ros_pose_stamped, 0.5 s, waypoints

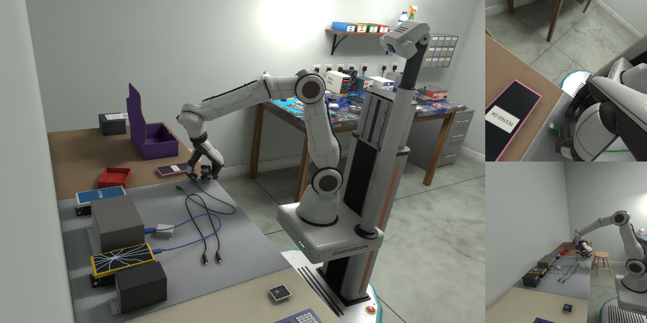R 488 -230 8, 31 -2 -95, -94 -15 -31, 5, tips 24 48 154, 25 87 157, 9 61 105, -14 57 94, -30 56 84. Base. Camera 868 1001 727, -38 -82 -44, -92 38 8
pose: {position: {x: 0.4882, y: -0.2305, z: 0.0085}, orientation: {x: -0.747, y: 0.645, z: -0.125, w: 0.097}}
gripper: {position: 0.0052}
thumb: {thumb_x: 0.0240, thumb_y: 0.0476, thumb_z: 0.1545}
index: {index_x: 0.0249, index_y: 0.0869, index_z: 0.1571}
middle: {middle_x: 0.0092, middle_y: 0.0612, middle_z: 0.1048}
ring: {ring_x: -0.0139, ring_y: 0.0572, ring_z: 0.0939}
little: {little_x: -0.0301, little_y: 0.0559, little_z: 0.0845}
base: {forward: 0.0000, left: 0.0000, turn_left: 0.000}

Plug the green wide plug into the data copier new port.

pose: {position: {x: 0.5053, y: -0.2262, z: 0.0016}, orientation: {x: -0.753, y: 0.646, z: -0.102, w: 0.073}}
gripper: {position: 0.0053}
thumb: {thumb_x: 0.0241, thumb_y: 0.0473, thumb_z: 0.1547}
index: {index_x: 0.0247, index_y: 0.0867, index_z: 0.1568}
middle: {middle_x: 0.0091, middle_y: 0.0614, middle_z: 0.1052}
little: {little_x: -0.0302, little_y: 0.0558, little_z: 0.0843}
base: {forward: 0.0001, left: 0.0000, turn_left: 0.000}
